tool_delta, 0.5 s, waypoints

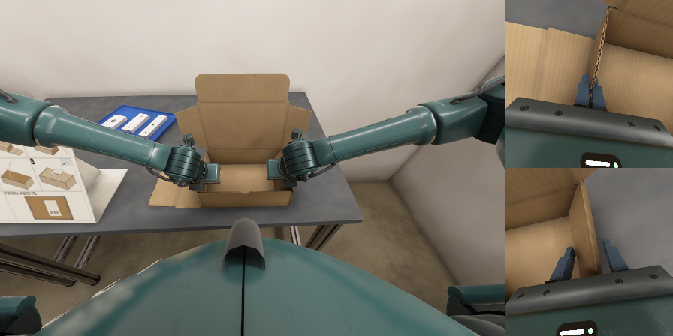R 91 447 352, -2 87 49, 100 0 3, 50. L -142 463 350, -1 88 48, 100 1 0, 3. Base. Head -2 50. Camera 482, 0 76 65, 100 0 0

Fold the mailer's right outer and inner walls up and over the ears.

R500505505498501500460 L494500511502499501498 B500500500
